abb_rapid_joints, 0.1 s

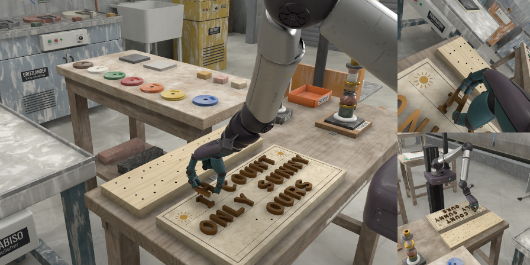R joints -50 61 -43 113 135 36 -112, 526 138 73, 0 0 -100, 95 31 0, 42, tips 15 18 124, 24 76 125, 7 73 125, -10 42 56, -22 42 51. Torso joints 766. Base. Camera -52 713 601, 66 -62 -43, -68 -73 1
MoveAbsJ [-49.8,60.6,-43.1,113.3,135.1,35.7,-111.9], vmax, fine, tool0;
g_MoveTo 41.6;
Set_thumb [14.9,17.5,124.3];
Set_index [23.7,75.7,125.3];
Set_middle [6.6,72.6,124.9];
Set_ring [-9.9,42.1,56.1];
Set_little [-21.7,41.6,50.7];
Set_torso [765.8];
Set_base [0.0,0.0,0.0];

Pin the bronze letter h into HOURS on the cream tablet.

MoveAbsJ [-54.6,60.6,-45.8,125.9,143.0,44.1,-119.2], vmax, fine, tool0;
g_MoveTo 27.0;
Set_thumb [15.8,29.1,122.6];
Set_index [23.3,69.4,124.4];
Set_middle [6.4,67.3,123.3];
Set_ring [-10.0,42.3,55.9];
Set_little [-21.1,41.2,50.9];
Set_base [-0.1,0.0,0.0];
